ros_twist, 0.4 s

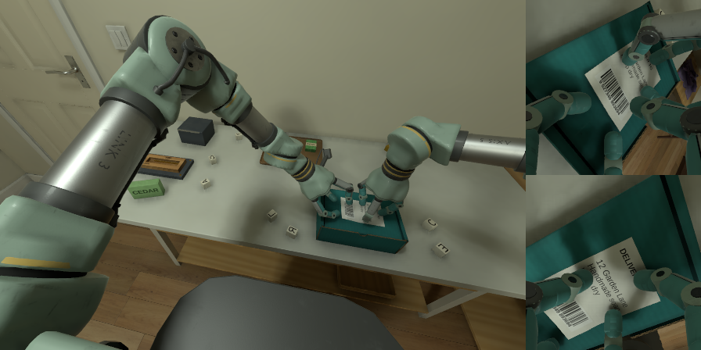R 505 -213 889, 1 1 -100, -85 -53 -1, 43, tips 0 -30 147, 25 15 146, -25 14 146. L 500 -124 902, 2 -71 -70, 2 -70 71, 39, tips 0 26 146, 28 -15 146, -21 -12 146. Base. Camera 106 14 1372, 70 14 -70, 19 -98 0

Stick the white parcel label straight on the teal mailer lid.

right_twist: {linear: {x: 0.000, y: 0.001, z: 0.032}, angular: {x: 0.00, y: 0.00, z: 0.00}}
right_gripper: {position: 0.042}
right_thumb: {thumb_x: 0.000, thumb_y: 0.003, thumb_z: -0.001}
right_index: {index_x: 0.000, index_y: 0.000, index_z: 0.000}
right_middle: {middle_x: 0.000, middle_y: 0.000, middle_z: 0.000}
left_twist: {linear: {x: -0.006, y: 0.148, z: 0.116}, angular: {x: 0.00, y: 0.00, z: 0.00}}
left_gripper: {position: 0.060}
left_thumb: {thumb_x: 0.000, thumb_y: 0.007, thumb_z: 0.000}
left_index: {index_x: -0.005, index_y: -0.001, index_z: 0.000}
left_middle: {middle_x: -0.007, middle_y: -0.005, middle_z: 0.000}
cmd_vel: {linear: {x: 0.000, y: 0.000}, angular: {z: 0.000}}
